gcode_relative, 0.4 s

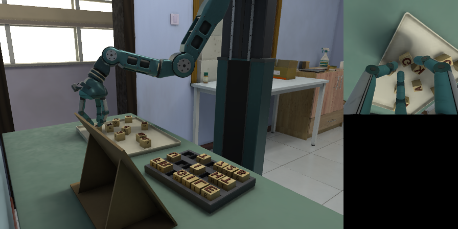R 515 -231 53, 0 0 -100, -98 21 0, 33, tips 0 -16 153, 37 21 153, -14 8 153. Base. Camera 960 600 332, -69 -68 -27, -70 71 1

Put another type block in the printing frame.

G91 G1 X0.3 Y-2.0 Z-1.6 A0.0 B-0.1 C-0.2 S33.6
